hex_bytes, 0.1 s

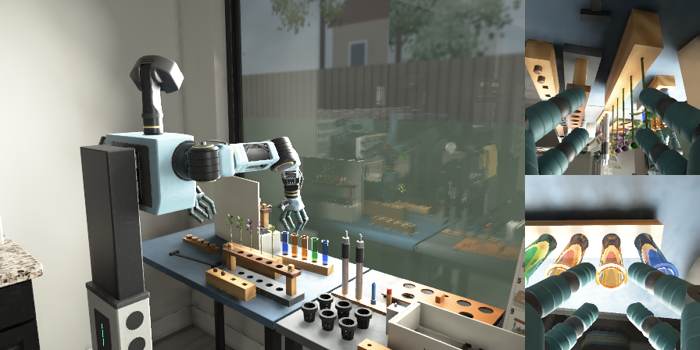R 120 513 1631, 6 99 8, -80 0 61, 23, tips 19 -20 131, 19 19 131, -19 19 131, -19 -20 131. L -241 472 1685, 57 74 -35, 52 0 85, 39, tips 19 28 131, 19 -28 131, -19 -27 131, -19 27 131. Base. Camera 673, 0 18 98, 100 2 0

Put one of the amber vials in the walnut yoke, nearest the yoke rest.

80A800859800800800CC3800800800800800800800800800800800800800800800800800800A68800800800800800800800800800800800800800800800
